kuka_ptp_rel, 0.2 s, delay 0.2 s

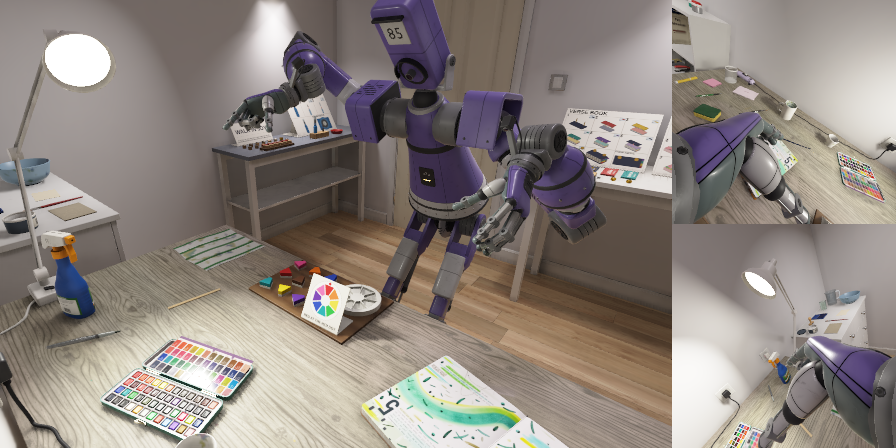R joints 5 133 37 128 -123 67 -12, 562 -223 1183, 76 34 -56, 41 -91 0, 72, tips 15 -12 123, 15 105 124, 6 43 74, -10 40 66. L joints 35 51 25 131 57 -87 87, 483 324 1057, 47 -62 -62, -69 -70 18, 96, tips 15 12 123, 21 -106 124, 4 -106 125, -13 -107 122. Torso joints 398. Base. Camera 1134 571 1342, -69 -61 -40, -66 75 -1

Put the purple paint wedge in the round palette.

R: PTP_REL {A1 1.33, A2 -1.51, A3 -1.54, A4 -0.15, A5 3.01, A6 -2.78, A7 1.61}
R: GRIP(71.3)
L: PTP_REL {A1 0.05, A2 0.03, A3 -0.02, A4 0.03, A5 0.01, A6 -0.03, A7 0.05}
